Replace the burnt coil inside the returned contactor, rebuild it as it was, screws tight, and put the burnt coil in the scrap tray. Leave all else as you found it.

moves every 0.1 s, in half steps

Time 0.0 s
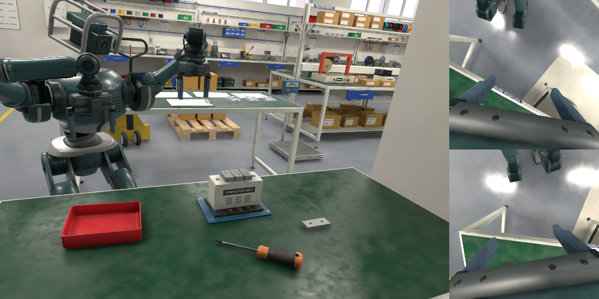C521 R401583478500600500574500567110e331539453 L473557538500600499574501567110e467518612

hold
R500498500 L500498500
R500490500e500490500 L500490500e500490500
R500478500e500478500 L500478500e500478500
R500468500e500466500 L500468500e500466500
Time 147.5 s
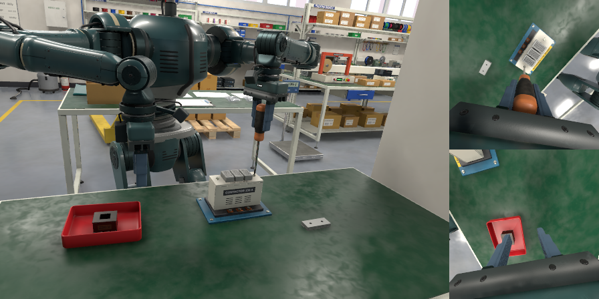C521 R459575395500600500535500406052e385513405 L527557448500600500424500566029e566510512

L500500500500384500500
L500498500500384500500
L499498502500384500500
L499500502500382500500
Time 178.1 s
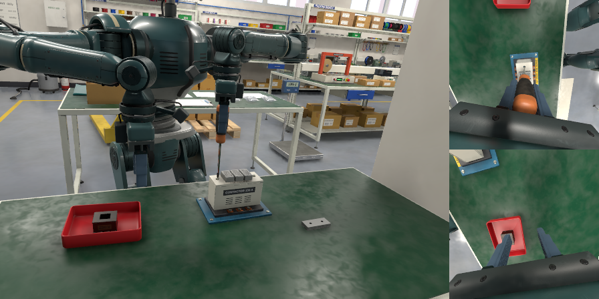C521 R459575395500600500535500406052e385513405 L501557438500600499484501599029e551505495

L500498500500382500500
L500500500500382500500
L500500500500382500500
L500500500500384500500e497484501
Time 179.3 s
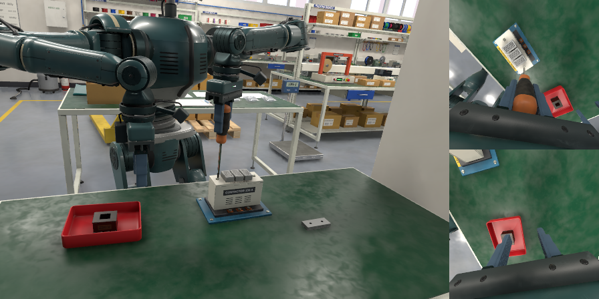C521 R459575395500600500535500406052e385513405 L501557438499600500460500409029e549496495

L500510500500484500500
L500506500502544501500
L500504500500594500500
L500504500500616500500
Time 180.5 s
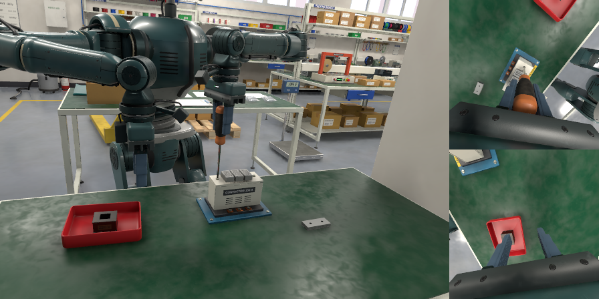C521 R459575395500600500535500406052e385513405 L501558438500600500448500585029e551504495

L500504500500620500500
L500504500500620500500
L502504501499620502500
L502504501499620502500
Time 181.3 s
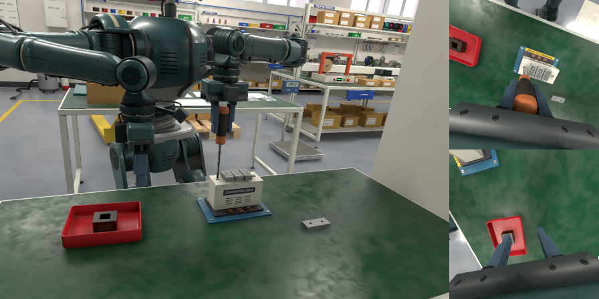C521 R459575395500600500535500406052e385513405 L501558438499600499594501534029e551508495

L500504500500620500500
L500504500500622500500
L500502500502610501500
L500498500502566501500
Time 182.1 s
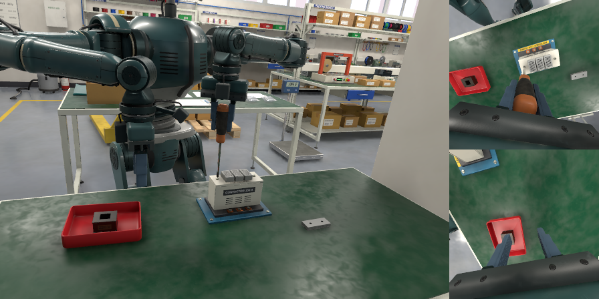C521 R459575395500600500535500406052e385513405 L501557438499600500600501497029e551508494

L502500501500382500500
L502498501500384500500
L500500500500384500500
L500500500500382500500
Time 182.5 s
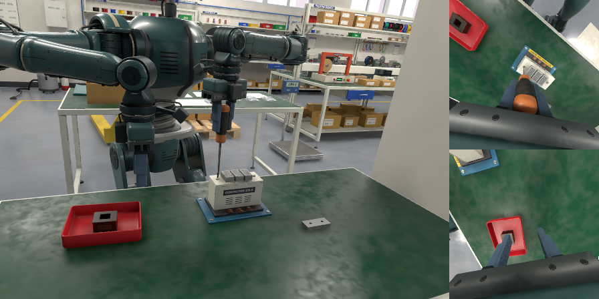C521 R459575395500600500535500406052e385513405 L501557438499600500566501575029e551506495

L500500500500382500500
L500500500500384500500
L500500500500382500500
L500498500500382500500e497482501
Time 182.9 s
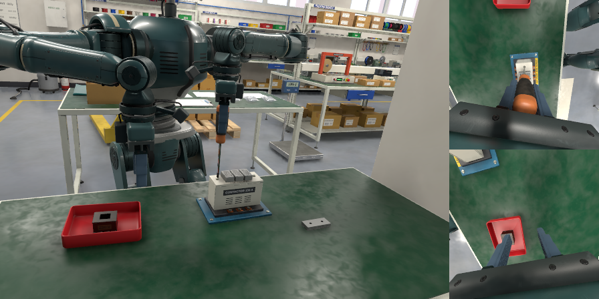C521 R459575395500600500535500406052e385513405 L501557438500600499484501599029e551505495

L500498500500382500500
L500500500501382498500
L500500500500390500500
L500500500500430500500
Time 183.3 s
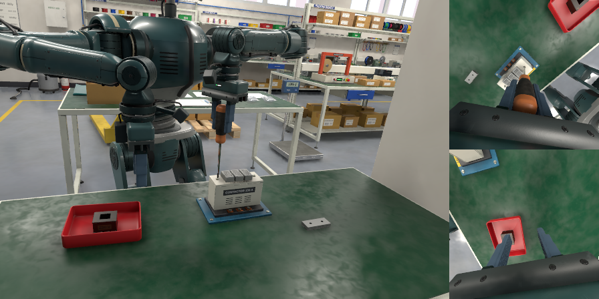C521 R459575395500600500535500406052e385513405 L501557438500600500421500562029e550501495

hold
hold
L500498500500500500500
hold
L500500500500492500500
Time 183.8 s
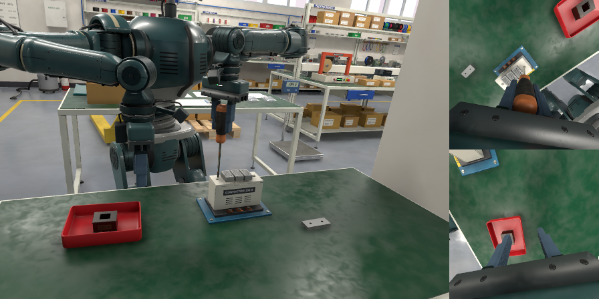C521 R459575395500600500535500406052e385513405 L501557438500600500415500552029e550501495

L500500500500452500500
L500500500500408500500
L500500500500388500500
L500500500500384500500
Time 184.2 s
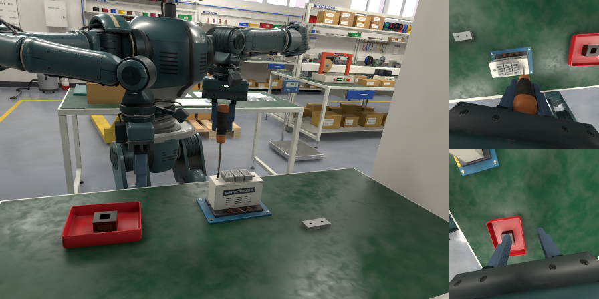C521 R459575395500600500535500406052e385513405 L501557438500600500401500487029e550500495

L500500500502382501500
L500498500502382501500
L500500500501382498500e493476502
L500502500501390498500
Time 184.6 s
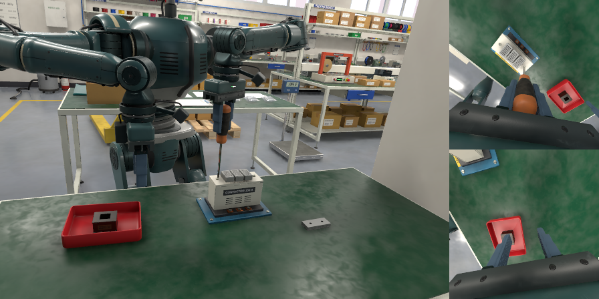C521 R459575395500600500535500406052e385514405 L501557438500600500446500416029e549496495

L497506501500434500500
L500510500500484500500
L502508501500544500500
L500504500500592500500
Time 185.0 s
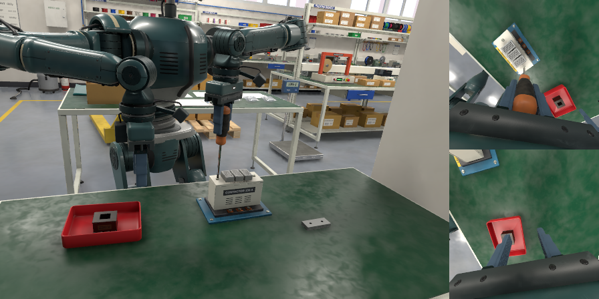C521 R459575395500600500535500406052e385514405 L501558438499600500451500413029e549496495

L500504500500614500500
L500504500500620500500
L502504501500622500500
L502504501500622500500
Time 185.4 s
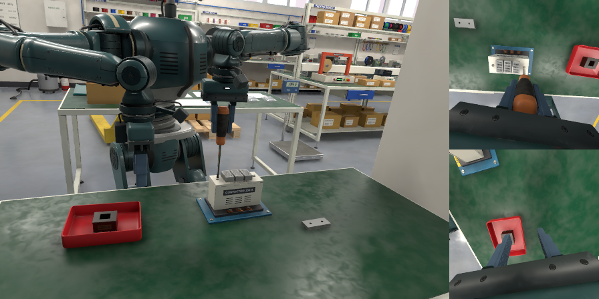C521 R459575395500600500535500406052e385514405 L501558438500600500400500492029e550499495

L502504501500622500500
L502504501500620500500
L500504500500618500500
L501504498500622500500
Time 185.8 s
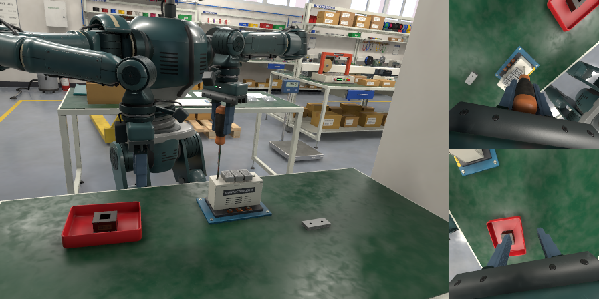C521 R459575395500600500535500406052e385514405 L501558438500600500430500572029e550502495

L501504498500622500500
L502504501500620500500
L502504501499620502500
L502504501499618502500
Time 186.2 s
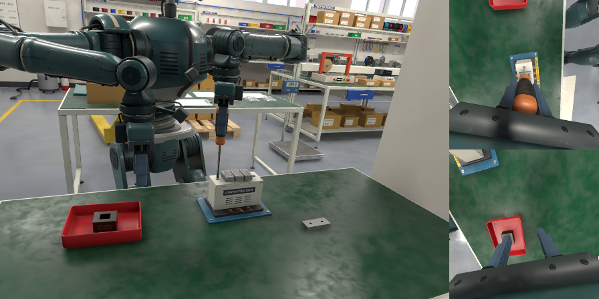C521 R459575395500600500535500406052e385514405 L501558438499600500511501599029e551505495

L500504500500620500500
L500504500500622500500
L500504500500620500500
L500504500500620500500
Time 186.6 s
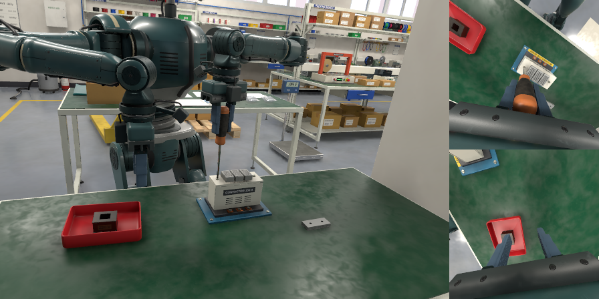C521 R459575395500600500535500406052e385514405 L501558438499600499584501554029e551507495

L500504500500622500500
L500504500500620500500
L500504500499620502500
L500502500500612500500
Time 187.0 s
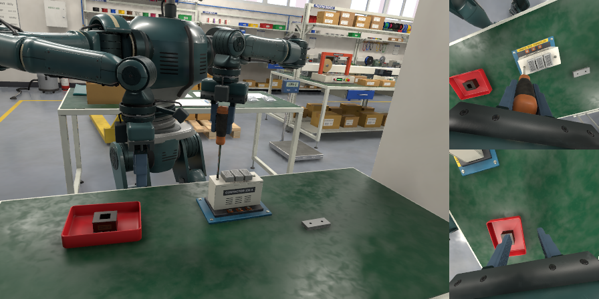C521 R459575395500600500535500406052e385514405 L501558438499600500595501469029e551509494

L500498500500568500500
L500492500500512500500
L500490500500450500500e498486499
L502494501500406500500e501486503
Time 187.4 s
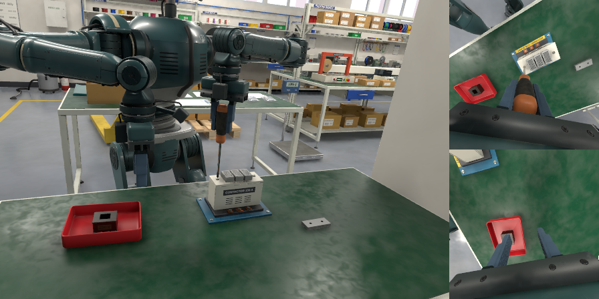C521 R459575395500600500535500406052e385514405 L501557438499600500597500476029e551508494

L500500500500388500500
L500500500500382500500
L500500500500382500500
L500500500500382500500
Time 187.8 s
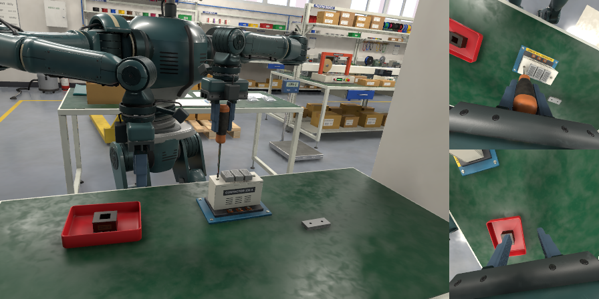C521 R459575395500600500535500406052e385513405 L501557438500600499581501559029e551506495

L500500500500382500500
L501498498500384500500
L500498500500384500500e499486502
L500500500500382500500
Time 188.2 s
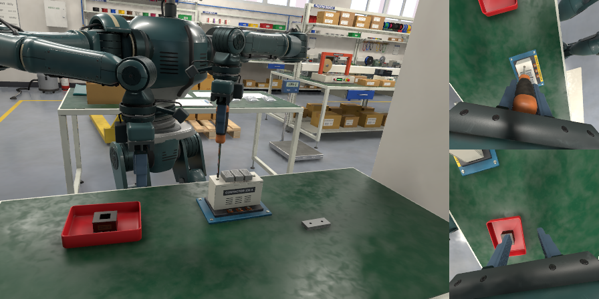C521 R459575395500600500535500406052e385513405 L501557438500600500506500600029e551504495

L500500500500384500500
L500500500500384500500
L500498500500384500500
L500498500500384500500e496480501
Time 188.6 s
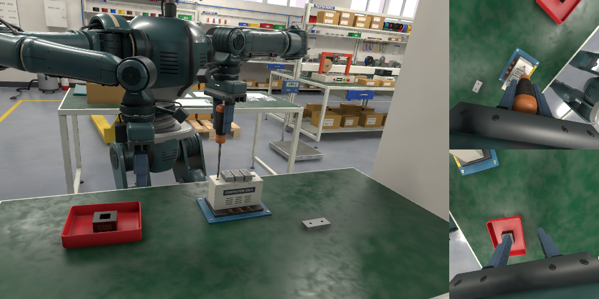C521 R459575395500600500535500406052e385513405 L501557438500600500428500569029e551502495

L500500500500382500500
L500500500501382498500
L499500502500382500500
L500500500500382500500
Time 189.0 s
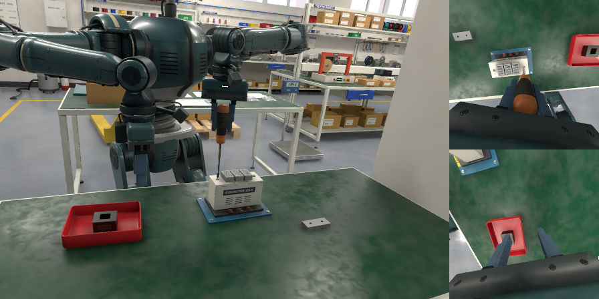C521 R459575395500600500535500406052e385513405 L501557438500600500401500488029e550498495

L502500501502384501500
L500500500502382501500
L500500500501384498500
L500500500501390498500
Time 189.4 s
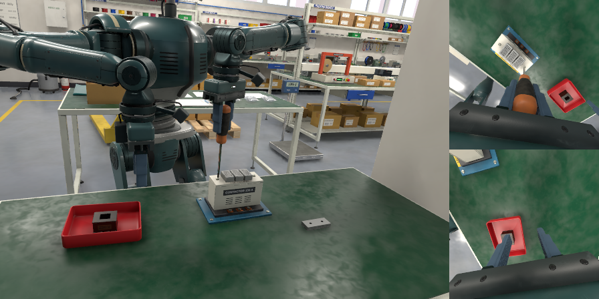C521 R459575395500600500535500406052e385513405 L501557438500600501446500416029e549495495

L500506500500430500500
L500510500500484500500
L500508500500544500500
L500504500500590500500
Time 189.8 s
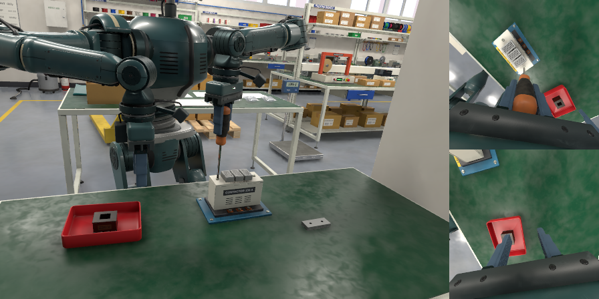C521 R459575395500600500535500406052e385513405 L501558438499600500451500413029e549495495

L500504500500610500500
L502504501500616500500
L502504501500616500500
L502504501500614500500
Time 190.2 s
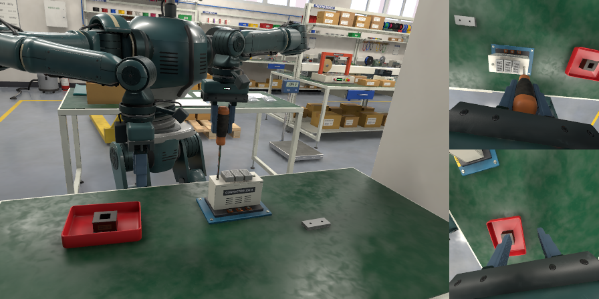C521 R459575395500600500535500406052e385513405 L501558438500600500401500488029e550499495

L500504500500616500500
L500504500500616500500e504510501
L500504500500616500500
L502504501500618500500
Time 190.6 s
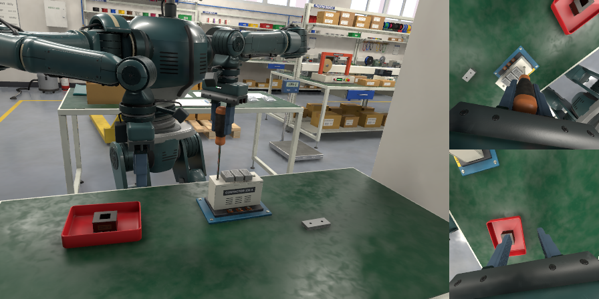C521 R459575395500600500535500406052e385513405 L501558438500600500425500567029e550501495

L502504501500618500500
L503504499500616500500
L501504498500616500500
L500504500500618500500
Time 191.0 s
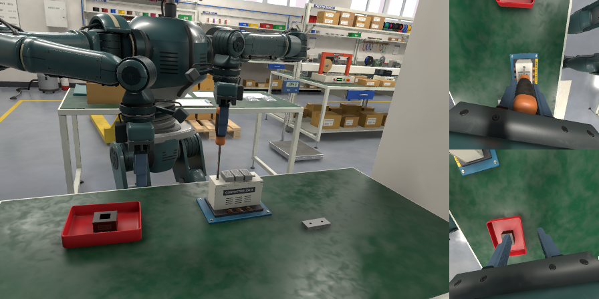C521 R459575395500600500535500406052e385513405 L501558438500600500501500600029e551504495

L500504500500618500500
L500504500500610500500
L500504500500572500500
hold
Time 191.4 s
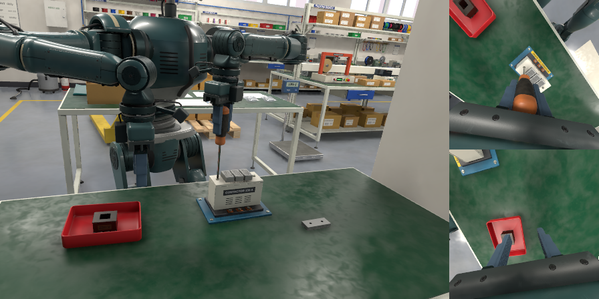C521 R459575395500600500535500406052e385513405 L501558438500600500557500582029e551506495

L500504500500510500500
hold
R502500501
R506496506504498495500 L500502500500500500500
R514488515509496486500 L500498500500494500500
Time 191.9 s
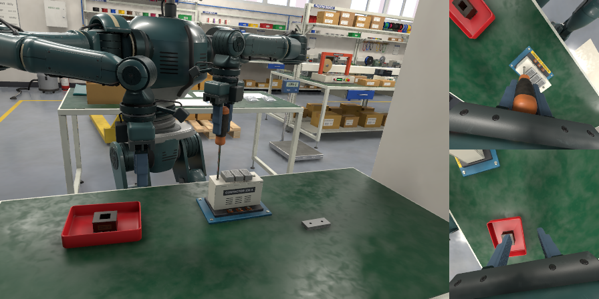C521 R460575396501600501535500407052e385513405 L501558438500600500557500582029e551506494

R529478528515492473500 L500488500500494500500
R542470540520490462500 L500476500
R546466548524488457500 L502470501497500501500
R550462549523488453500 L504470499496502505500
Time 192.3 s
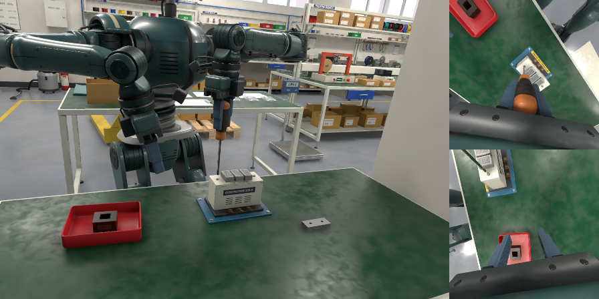C521 R467569404526595515542503410052e380514407 L501554438499600499555501583029e551504495

R551458550524488451500 L509476499488508513500
R550458549524490451500 L515486500478512523500
R550456549522490450500 L521494500470518530500
R550456549520490450500 L523496499462522534500
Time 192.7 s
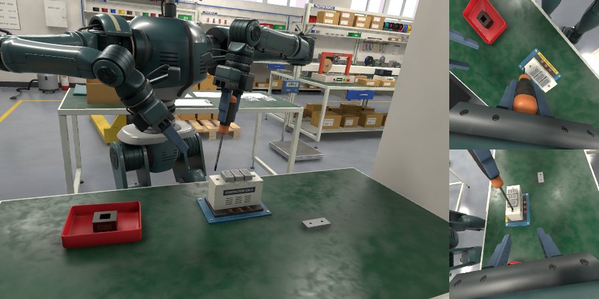C521 R479560414556576533550500414052e374517410 L504551438483597485561522576029e560508504

R548456548520492450500 L521500498461520532500
R546456548520492450500 L520504498462518528500
R549466545516494457500 L511506497471514520500
R551480543511496466500 L508504496481508513500
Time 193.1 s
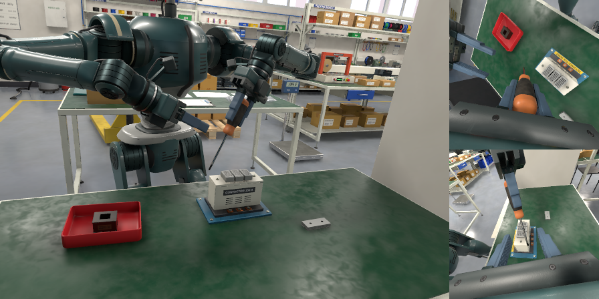C521 R490551424576547545554492416052e374520410 L508551437460584464562554558029e570520519

R546494535507498479500e528512486 L503502497491504508500
R533504523503500490500 Le503498505
R515504511
L500500500
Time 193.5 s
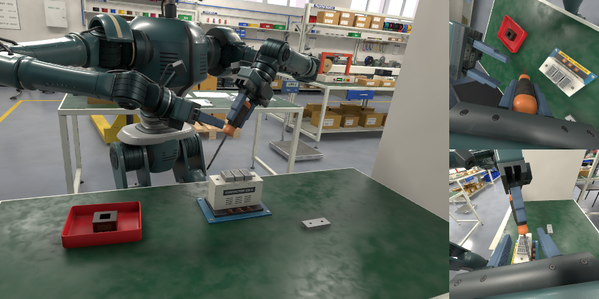C521 R497551430580537546553489416052e378522408 L508551437457582462561558554029e571521521

R500500500
hold
R501502503
R508508509
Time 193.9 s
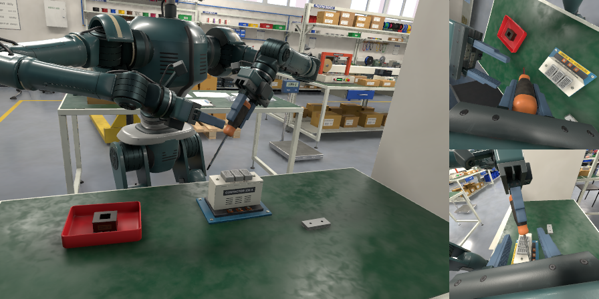C521 R497551430580537546553489416052e379522408 L508552437457582462561558554029e571521521

R518516516
R532522525
R541526530499500502500
R538522525
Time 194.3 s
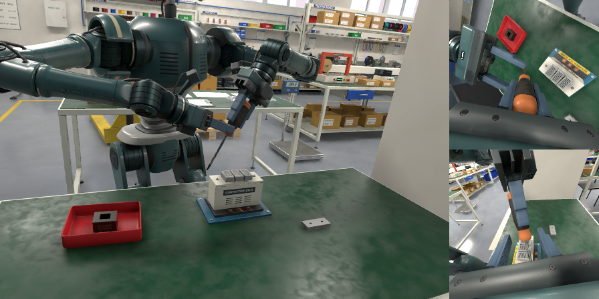C521 R505556435580538547554489416052e385524405 L508552437457582462561558555029e571521521

R530514518
R516506509
hold
hold
R498500499500500500460
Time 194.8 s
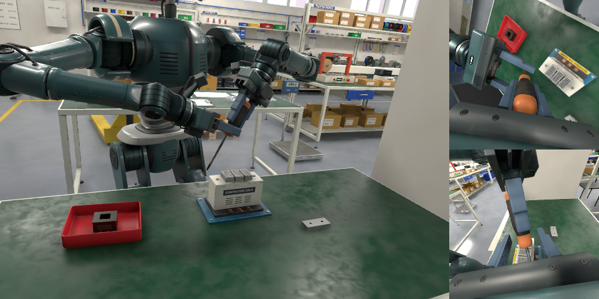C521 R508557437580538546554489416052e390525403 L508552437457582462561558554029e571521521

R500500500500500500460
R500500500500500500460
R500500500500500500460
R500500500500500500467
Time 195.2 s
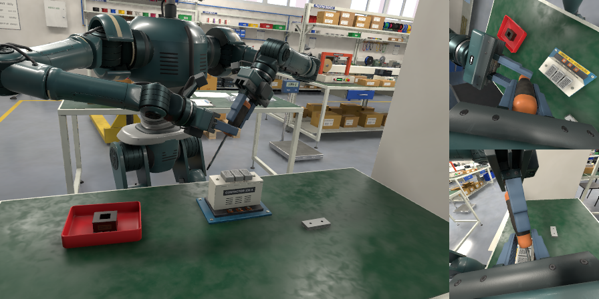C521 R508557437580538546554489416027e390525403 L508552437457582462561558554029e571521521

hold
hold
hold
L500500500500500500519
hold
